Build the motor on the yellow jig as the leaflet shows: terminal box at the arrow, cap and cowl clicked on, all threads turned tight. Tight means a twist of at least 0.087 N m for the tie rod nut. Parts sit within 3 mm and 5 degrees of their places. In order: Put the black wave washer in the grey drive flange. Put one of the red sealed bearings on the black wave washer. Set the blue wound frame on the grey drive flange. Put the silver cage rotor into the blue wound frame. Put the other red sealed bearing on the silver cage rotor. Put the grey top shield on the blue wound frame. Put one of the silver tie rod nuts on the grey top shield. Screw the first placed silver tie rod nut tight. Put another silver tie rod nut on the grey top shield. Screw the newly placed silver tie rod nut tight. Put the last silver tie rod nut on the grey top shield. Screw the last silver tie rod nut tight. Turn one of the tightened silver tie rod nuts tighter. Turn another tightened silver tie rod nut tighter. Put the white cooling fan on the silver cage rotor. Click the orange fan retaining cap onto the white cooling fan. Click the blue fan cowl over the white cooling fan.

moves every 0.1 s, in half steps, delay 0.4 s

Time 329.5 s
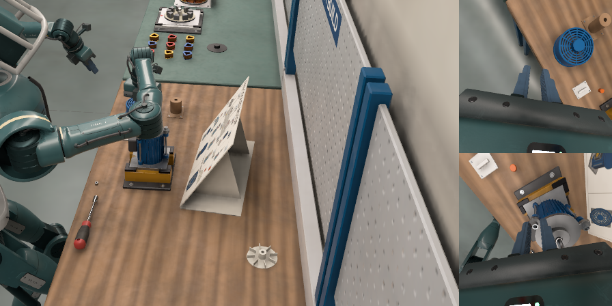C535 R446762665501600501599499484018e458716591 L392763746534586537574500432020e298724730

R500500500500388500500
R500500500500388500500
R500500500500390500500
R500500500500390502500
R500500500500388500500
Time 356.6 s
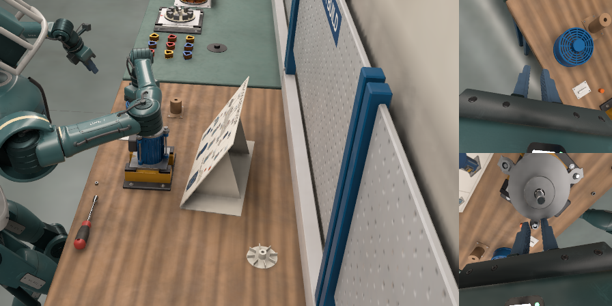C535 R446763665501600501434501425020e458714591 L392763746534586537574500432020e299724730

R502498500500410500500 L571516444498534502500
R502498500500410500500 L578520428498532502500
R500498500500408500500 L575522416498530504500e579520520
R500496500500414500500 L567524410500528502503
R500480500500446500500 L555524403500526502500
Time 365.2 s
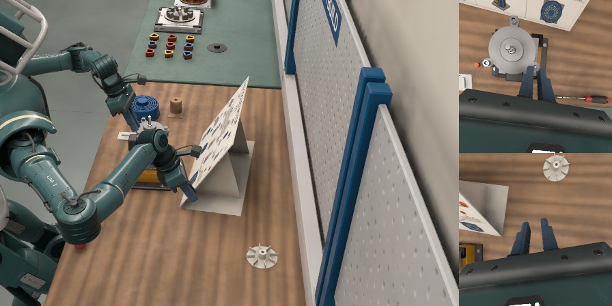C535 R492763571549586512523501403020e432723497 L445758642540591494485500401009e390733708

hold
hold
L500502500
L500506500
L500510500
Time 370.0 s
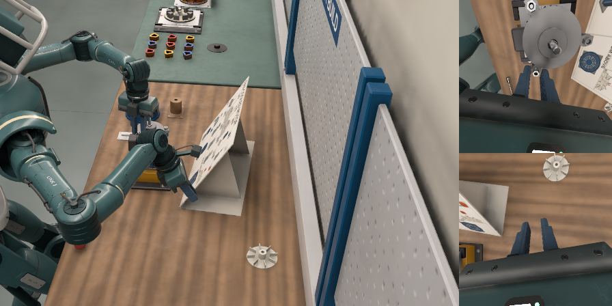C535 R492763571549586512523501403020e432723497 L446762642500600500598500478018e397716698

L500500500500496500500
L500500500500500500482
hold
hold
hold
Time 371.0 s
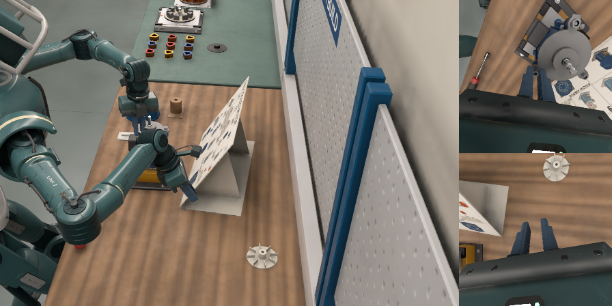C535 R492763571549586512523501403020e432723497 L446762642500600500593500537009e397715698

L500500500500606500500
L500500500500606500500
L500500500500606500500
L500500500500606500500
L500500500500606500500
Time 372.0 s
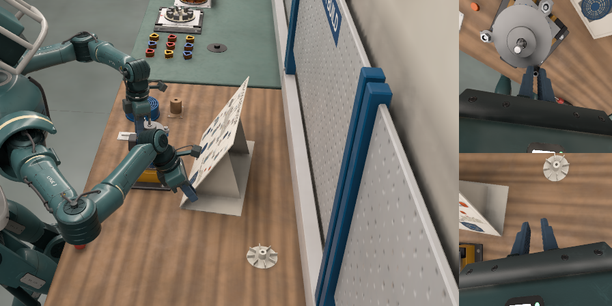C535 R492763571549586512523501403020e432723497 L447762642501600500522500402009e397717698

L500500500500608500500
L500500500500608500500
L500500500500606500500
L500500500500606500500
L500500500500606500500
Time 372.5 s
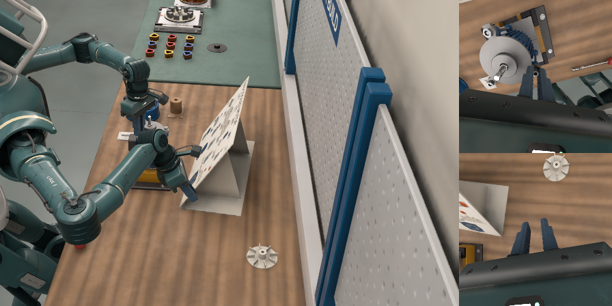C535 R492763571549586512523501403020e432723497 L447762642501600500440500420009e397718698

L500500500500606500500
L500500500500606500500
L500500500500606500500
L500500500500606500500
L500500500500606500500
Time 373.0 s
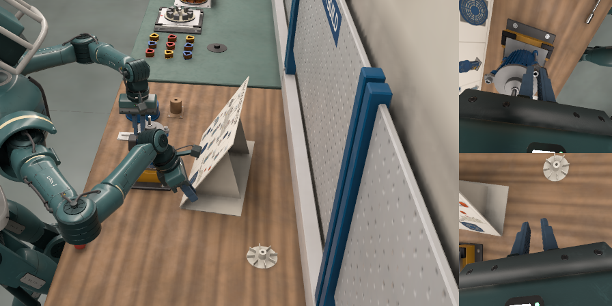C535 R492763571549586512523501403020e432723497 L446762642501600500400501504009e397718698

L500500500500606500500
L500500500500606500500
L500500500500606500500
L500500500500606500500
L500500500500606500500
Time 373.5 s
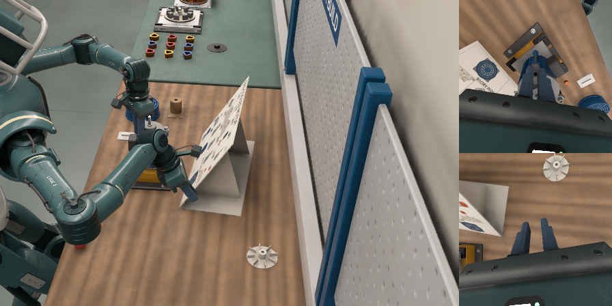C535 R492763571549586512523501403020e432723497 L446762642500600499446501584009e397719698

L500500500500600500500
L500500500500564500500
L500500500500524500500
hold
hold
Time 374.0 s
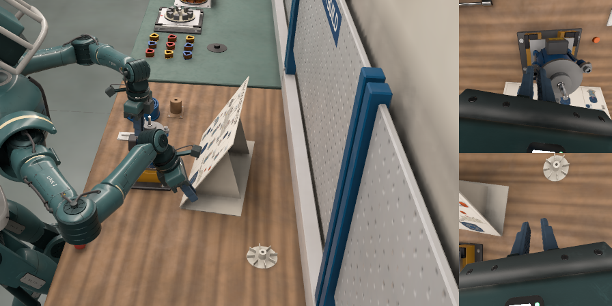C535 R492763571549586512523501403020e432723497 L446762642500600500538500593009e397720698

L500500500500500500510
L500500500500500500509
hold
hold
L500500500500476500500
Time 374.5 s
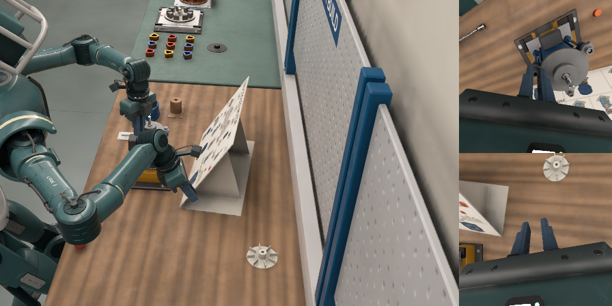C535 R492763571549586512523501403020e432723497 L446762642500600500562500578009e397720698

L500500500500434500500
L500500500500402500500
L500500500500390500500
L500500500500388500500
L500500500500388500500
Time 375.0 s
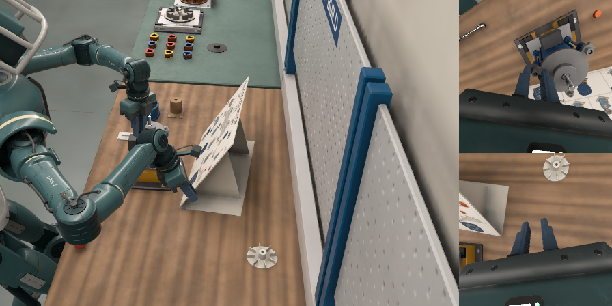C535 R492763571549586512523501403020e432723497 L446762642500600500558500582018e397720698

L500500500500388500500
L500500500500390500500
L500500502500390500500
L500500502500388500500
L500500500500388500500
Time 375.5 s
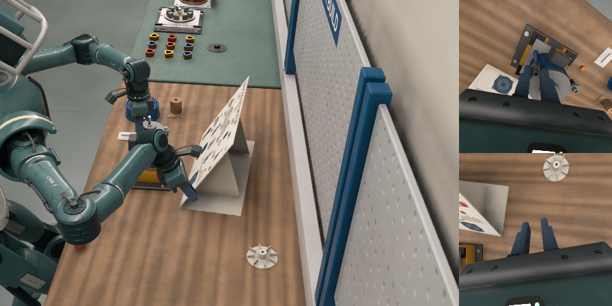C535 R492763571549586512523501403020e432723497 L446762642500600499467501594018e397719698

L500500498500388500500e500504500
L500500498500390500500
L500500500500390500500
L500500502500388500500
L500500500500388500500
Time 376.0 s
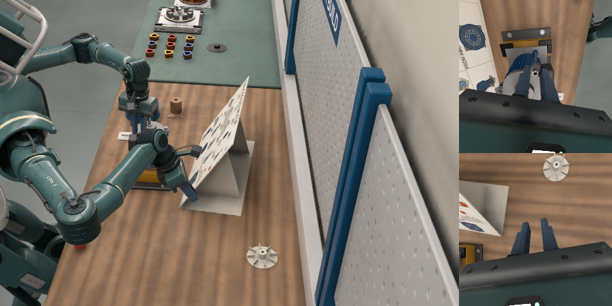C535 R492763571549586512523501403020e432723497 L446762642501600500401501512018e397718698

L500500500500388500500
L500500500500390500500
L500500500500390500500
L500500500500388500500
L500500500500388500500
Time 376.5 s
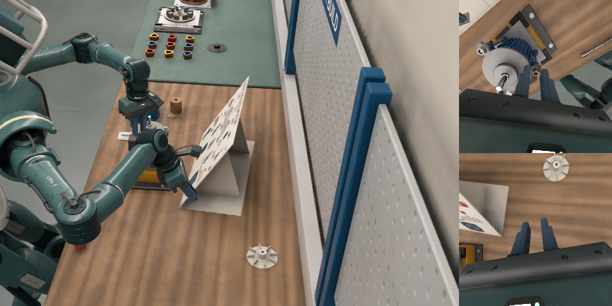C535 R492763571549586512523501403020e432723497 L446762642500600500429500430018e397718698

L500500500500388500500
L500500500500390500500
L500500500500390500500e502504498
L500500500500388500500
L500500500500388500500
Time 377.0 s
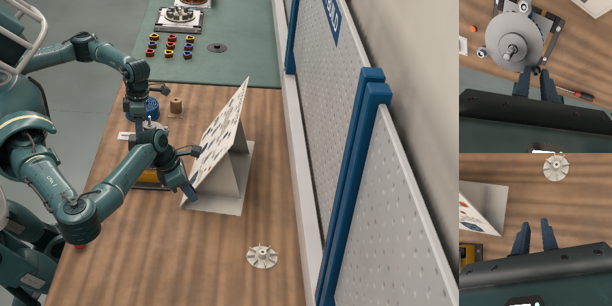C535 R492763571549586512523501403020e432723497 L446762642501600500522500402018e397717698

L500500500500414500500
L500500500500456500500
hold
hold
L500498500500500502482
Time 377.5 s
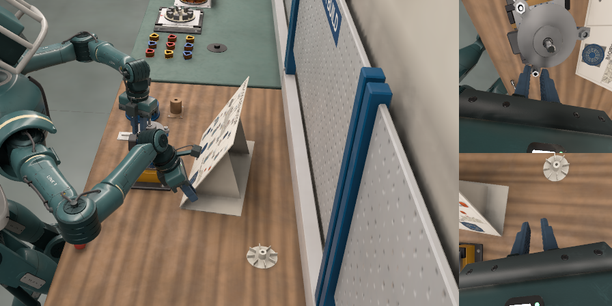C535 R492763571549586512523501403020e432723497 L446762642501600500597499474018e397716698

hold
L500500500
hold
L500500500500526500500
L500500500500568500500
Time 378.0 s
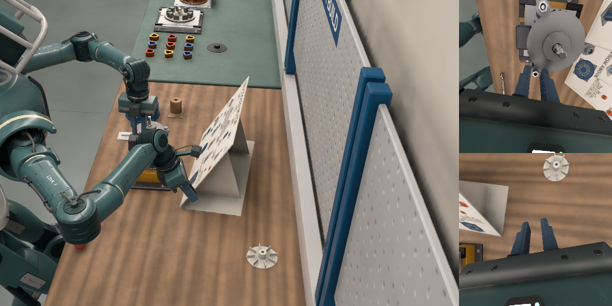C535 R492763571549586512523501403020e432723497 L446762642500600500599500486011e397716698

L500500500500598500500
L500500500500608500500
L500500500500612500500
L500500500500612500500
L500500500500612500500
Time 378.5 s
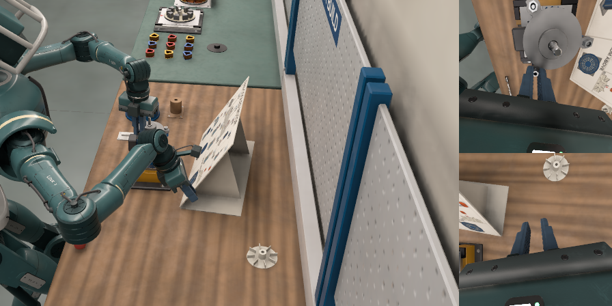C535 R492763571549586512523501403020e432723497 L446762642500600500590500456009e397717698

L500500500500610500500
L500500500500610500500
L498500500500612500500
L498500500500612500500
L500500500500612500500
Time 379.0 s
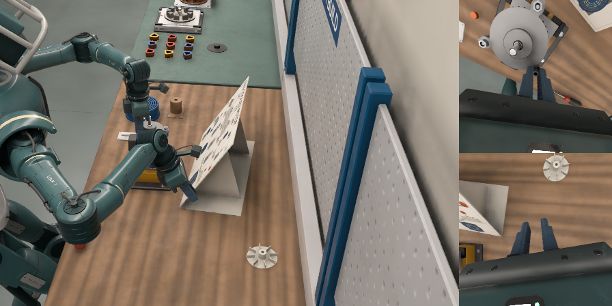C535 R492763571549586512523501403020e432723497 L447762642500600500520500402009e397717698

L500500500500610500500
L500500500500610500500
L500500500500612500500
L500500502500612500500
L500500502500610500500
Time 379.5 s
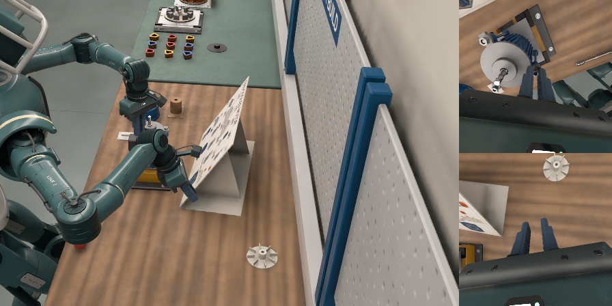C535 R492763571549586512523501403020e432723497 L447762642501600500428501431009e397718698

L500500500500610500500
L500500500502612500500
L500500500502612500500
L500500500500612500500
L500500500500610500500
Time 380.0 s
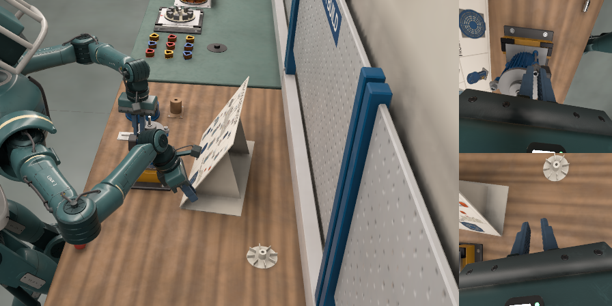C535 R492763571549586512523501403020e432723497 L446762642501600499403501523009e397719698

L500500500500610500500
L500500500500612500500
L500500500500612500500
L500500500500612500500
L500500500502586500500
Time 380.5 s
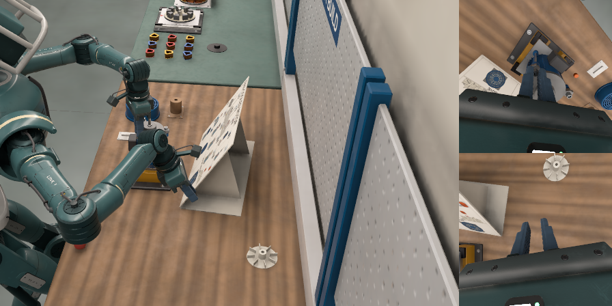C535 R492763571549586512523501403020e432723497 L446762642501600499468501595009e397719698

L500500500502544500500
hold
L500500500500502500500
hold
hold
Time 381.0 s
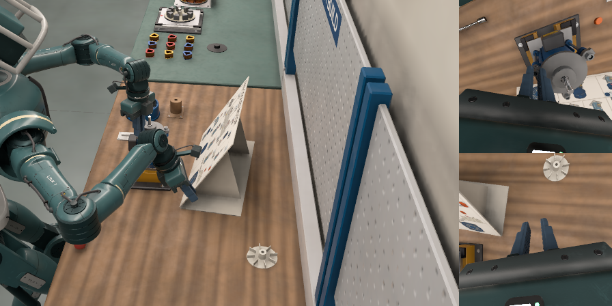C535 R492763571549586512523501403020e432723497 L446762642500600500561500579009e397720698

L500500500500500500510
L500500500500500500509
hold
hold
L500500500500474500500
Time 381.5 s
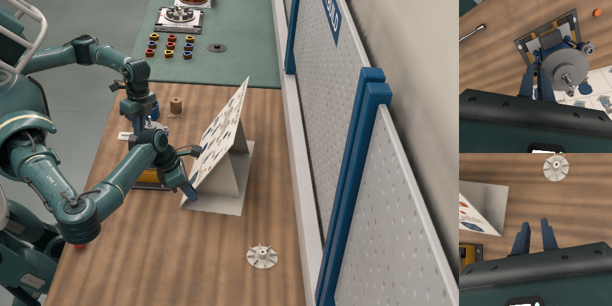C535 R492763571549586512523501403020e432723497 L446762642500600500563500578014e397720698

L500500500500432500500
L500500500500402500500
L500500500500392500500
L500500500500388500500
L500500500500388500500
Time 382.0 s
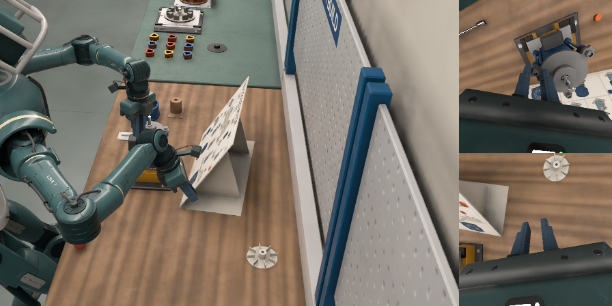C535 R492763571549586512523501403020e432723497 L446762642500600500552500585018e397719698

L500500500500388500500
L500500500500390500500
L500500500500390500500
L500500500500388500500
L500500500500388498500e498504504
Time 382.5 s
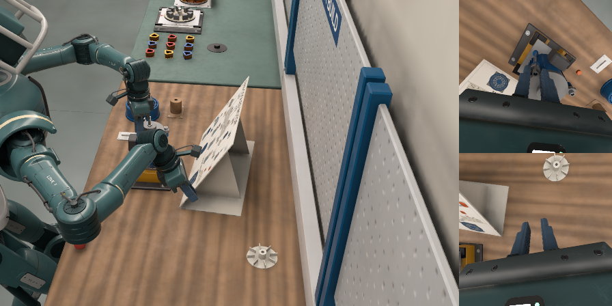C535 R492763571549586512523501403020e432723497 L446762642500600500457500591018e397719698

L500500500500388498500
L500500500500390500500
L500502500500390500500
L500500500500388500500
L500500500500388500500
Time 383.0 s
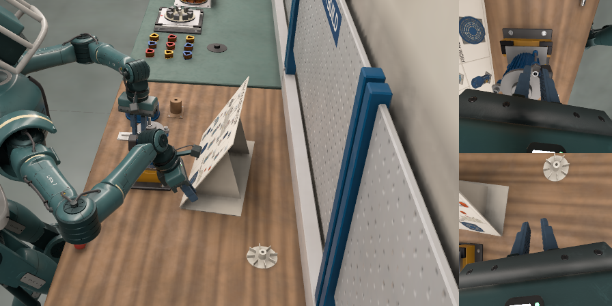C535 R492763571549586512523501403020e432723497 L446762642501600500401501512018e397718698

L500500500500388500500
L500500500500390500500
L500498500500390500500
L500500500500388500500
L500500500500388500500
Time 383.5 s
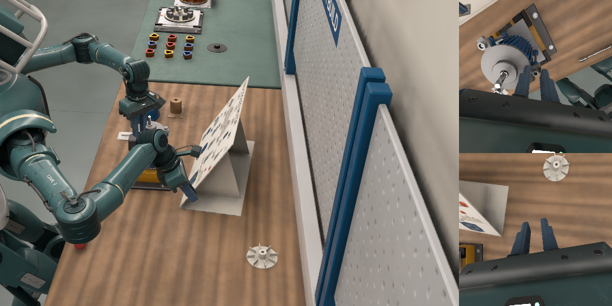C535 R492763571549586512523501403020e432722497 L446762642501600500437501423018e397718698

L500500500500388500500
L500500500500390500500
L500500500500390500500
L500500500500388500500
L500500500500388500500
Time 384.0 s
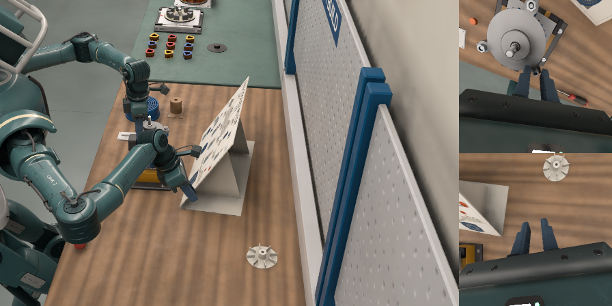C535 R492763571549586512523501403020e432722497 L446762642500600500531500405018e397717698

L500500500500412500500
L500500500500456500500
hold
hold
L500500500500500500482
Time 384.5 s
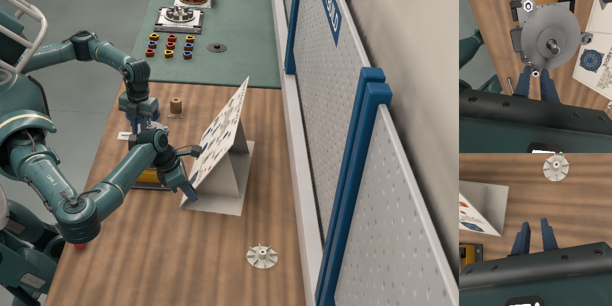C535 R492763571549586512523501403020e432722497 L446762642500600500597500474018e397716698

hold
hold
hold
L500500500500524500500
L500500500500568500500
